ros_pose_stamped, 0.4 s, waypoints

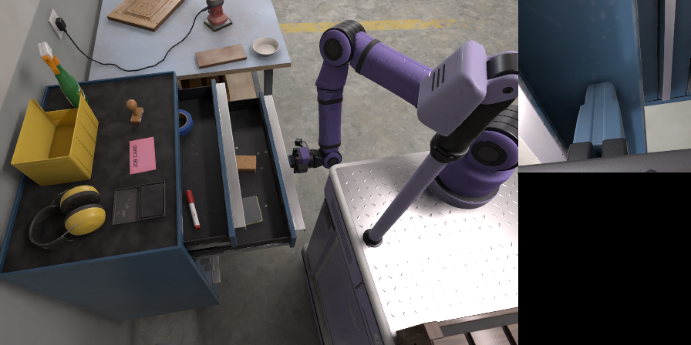R 487 401 19, 0 100 0, -1 0 -100, 0. Camera -144 567 1004, 52 -7 -85, -16 -99 -1
pose: {position: {x: 0.4873, y: 0.4010, z: 0.0194}, orientation: {x: -0.706, y: 0.004, z: 0.003, w: 0.708}}
gripper: {position: 0.0000}

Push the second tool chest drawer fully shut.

pose: {position: {x: 0.4864, y: 0.4639, z: 0.0195}, orientation: {x: -0.707, y: 0.004, z: 0.003, w: 0.707}}
